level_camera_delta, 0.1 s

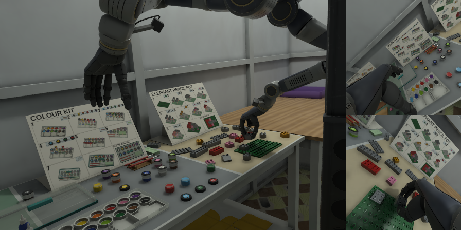R 318 364 1149, 0 100 0, -67 0 75, 26, tips 15 27 124, 24 68 125, 6 68 125, -10 42 57, -22 42 51. L -149 91 629, 0 100 0, 66 0 -75, 96, tips 15 12 123, 21 -106 124, 4 -106 125, -13 -107 122, -28 -104 102. Base. Camera 422, -2 21 98, 100 9 0

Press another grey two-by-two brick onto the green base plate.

R508516490500500500485t502527491i498487496m500487494r500502499l500499500 L500500500t500500500 B500500500
